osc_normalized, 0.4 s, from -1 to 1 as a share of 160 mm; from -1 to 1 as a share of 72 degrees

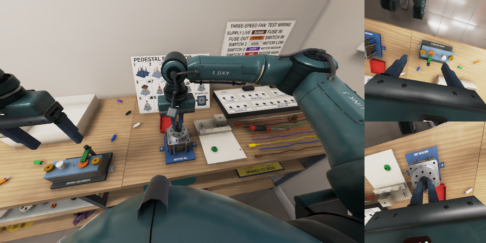R 417 -47 145, 1 0 -100, 0 100 0, 13. L 333 260 232, 1 -1 -100, -1 100 -1, 88. Base. Head -10 45. Camera 109 -13 473, 70 -12 -71, -17 -99 0

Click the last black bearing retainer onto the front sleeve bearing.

[-0.009, -0.002, -0.073, -0.003, 0.000, 0.000, 0.76, 0.000, 0.000, 0.000, 0.000, 0.000, 0.000, -0.59, 0.000, 0.000, 0.000, 0.000, 0.000]
